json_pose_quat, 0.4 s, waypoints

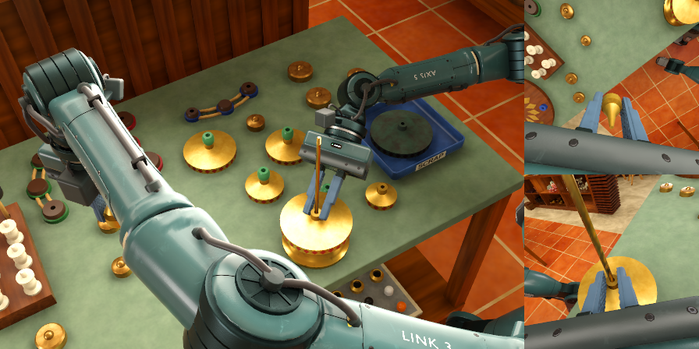R 441 -33 89, -6 86 -50, 100 7 0, 17. L 592 224 295, -1 0 -100, -99 -11 1, 27. Base. Camera 195 504 891, 35 -54 -77, -87 -49 -5
{"right": {"position": [0.441, -0.033, 0.089], "rotation": [0.367, -0.591, -0.633, -0.340], "gripper": 0.017}, "left": {"position": [0.592, 0.224, 0.295], "rotation": [0.003, 0.745, -0.667, -0.003], "gripper": 0.027}, "base": [0.000, 0.000, 0.000]}

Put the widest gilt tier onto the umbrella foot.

{"right": {"gripper": 0.034}, "left": {"gripper": 0.000}}
